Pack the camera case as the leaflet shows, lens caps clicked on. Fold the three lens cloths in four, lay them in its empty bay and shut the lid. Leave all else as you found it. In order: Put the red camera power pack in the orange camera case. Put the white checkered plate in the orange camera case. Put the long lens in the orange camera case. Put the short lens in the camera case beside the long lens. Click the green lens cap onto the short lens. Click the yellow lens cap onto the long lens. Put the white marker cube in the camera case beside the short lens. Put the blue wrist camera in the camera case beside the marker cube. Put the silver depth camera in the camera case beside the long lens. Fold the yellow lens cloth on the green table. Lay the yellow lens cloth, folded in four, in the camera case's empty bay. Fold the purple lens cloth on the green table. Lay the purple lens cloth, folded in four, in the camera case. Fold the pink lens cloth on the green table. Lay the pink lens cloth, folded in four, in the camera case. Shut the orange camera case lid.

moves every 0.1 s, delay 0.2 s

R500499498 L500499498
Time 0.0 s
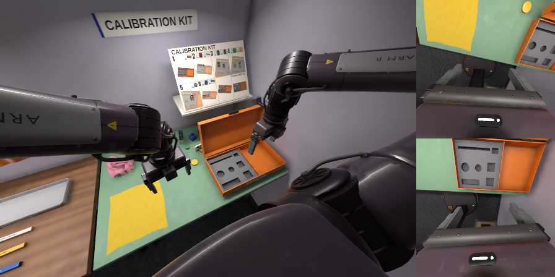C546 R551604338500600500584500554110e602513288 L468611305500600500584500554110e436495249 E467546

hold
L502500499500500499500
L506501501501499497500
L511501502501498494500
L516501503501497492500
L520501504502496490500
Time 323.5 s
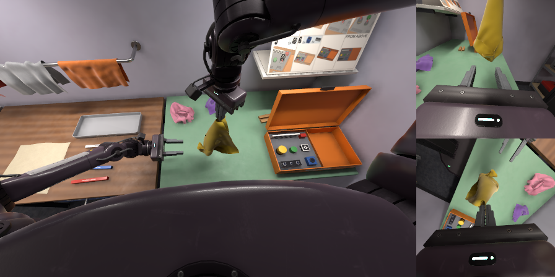C562 R508592319500600500434500575002e578502298 L471642315599512509509500400044e377579252 E494562

hold
hold
hold
hold
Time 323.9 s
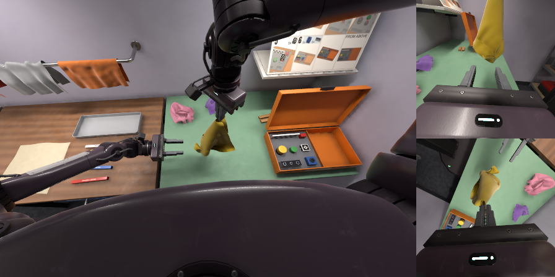C562 R508592319500600500434500575002e578502298 L471642315599512509509500400044e377579252 E494562

hold
hold
hold
hold
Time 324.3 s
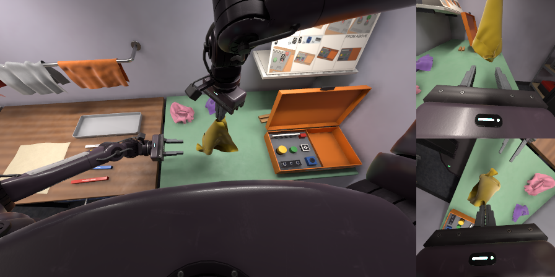C562 R508592319500600500434500575002e578503298 L471642315599512509509500400044e377579252 E494562

hold
hold
hold
hold
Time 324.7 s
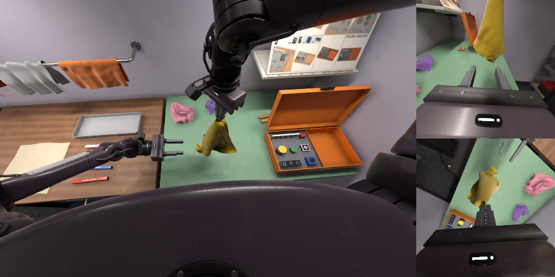C562 R508592319500600500434500575002e578503298 L471642315599512509509500400044e377579252 E494562

hold
hold
hold
hold
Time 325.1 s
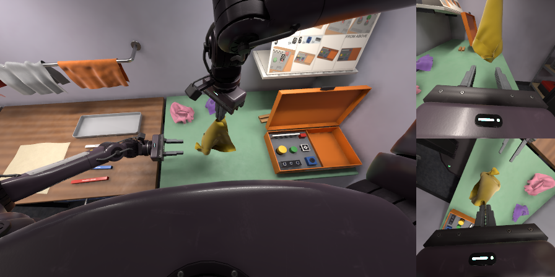C562 R508592319500600500434500575002e578502298 L471642315599512509509500400044e377579252 E494562

hold
hold
hold
hold
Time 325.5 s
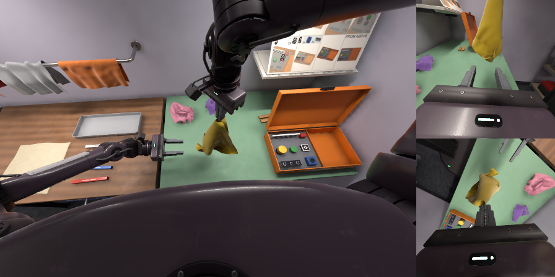C562 R508592319500600500434500575002e578503298 L471642315599512509509500400044e377579252 E494562

hold
hold
hold
hold
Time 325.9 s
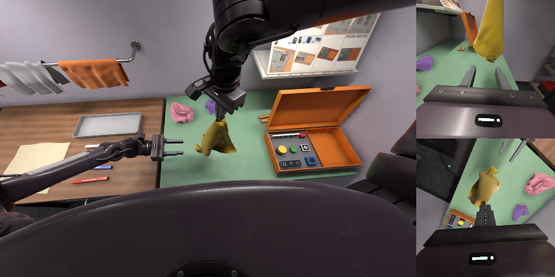C562 R508592319500600500434500575002e578503298 L471642315599512509509500400044e377579252 E494562

hold
hold
hold
hold
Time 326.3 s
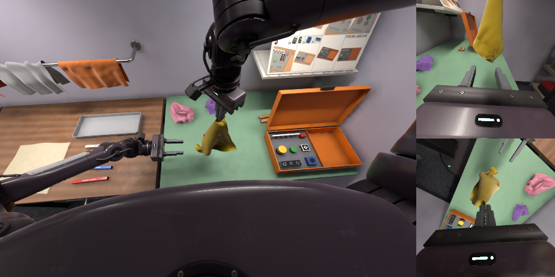C562 R508592319500600500434500575002e578503298 L471642315599512509509500400044e377579252 E494562

hold
hold
hold
hold
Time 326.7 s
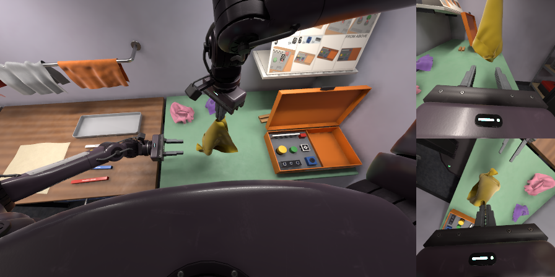C562 R508592319500600500434500575002e578503298 L471642315599512509509500400044e377579252 E494562

hold
hold
hold
hold
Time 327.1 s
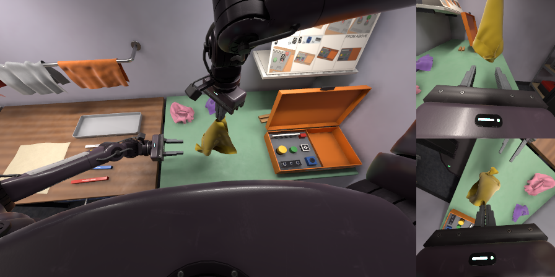C562 R508592319500600500434500575002e578503298 L471642315599512509509500400044e377579252 E494562

hold
hold
hold
hold
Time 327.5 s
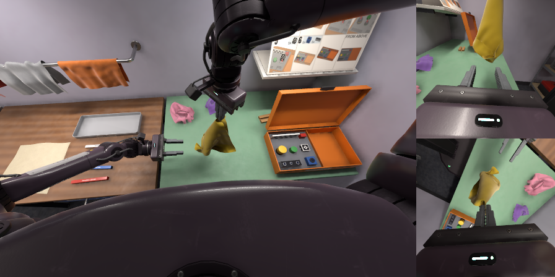C562 R508592319500600500434500575002e578503298 L471642315599512509509500400044e377579252 E494562

hold
hold
hold
hold
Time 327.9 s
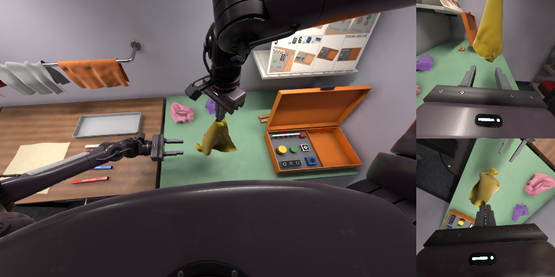C562 R508592319500600500434500575002e578503298 L471642315599512509509500400044e377579252 E494562

hold
hold
hold
hold
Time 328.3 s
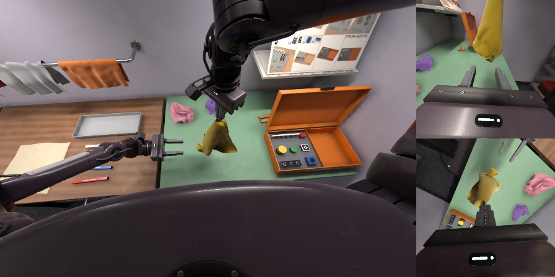C562 R508592319500600500434500575002e578503298 L471642315599512509509500400044e377579252 E494562

hold
hold
hold
hold
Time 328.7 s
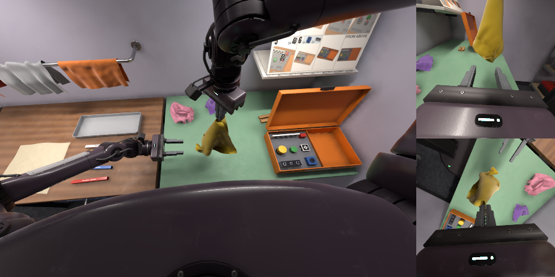C562 R508592319500600500434500575002e578503298 L471642315599512509509500400044e377579252 E494562

hold
hold
hold
hold
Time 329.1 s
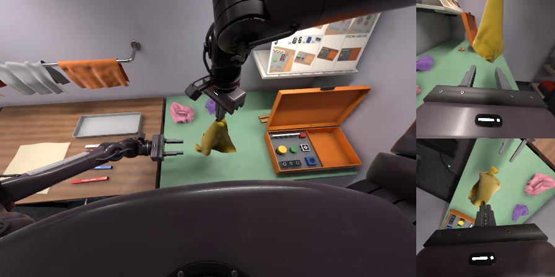C562 R508592319500600500434500575002e578503298 L471642315599512509509500400044e377579252 E494562

hold
hold
R502500499500493500500 L499499500500501500506
R502500498500486500500 L497499500
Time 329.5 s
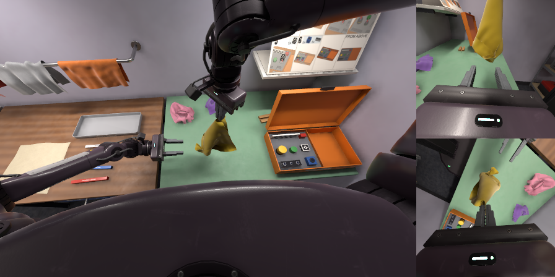C562 R508592319500600500434500575002e578503298 L471642315599512509509500400044e377579252 E494562

R501501498500483500500 L497499501500501500500
R501501499500482500500 L497500500500502500500
R502500499500482500500 L498499500500502500500
R502500499500483500500 L498499501500502500500
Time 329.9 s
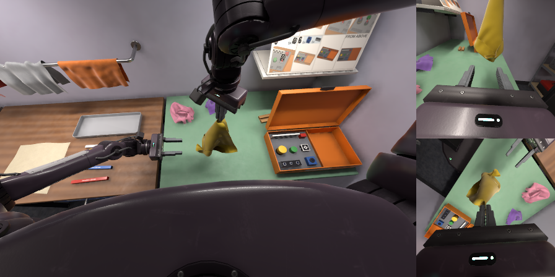C562 R508592318501600500420501560002e578502298 L469642316599512507507500400050e377579253 E494562

R502501498500483501500e499496497 L497499501501502500500
R502501498500483501500 L497499500500502500500
R502500499500483500500 L497500500500502500500
R501500499500482500500 L497500500
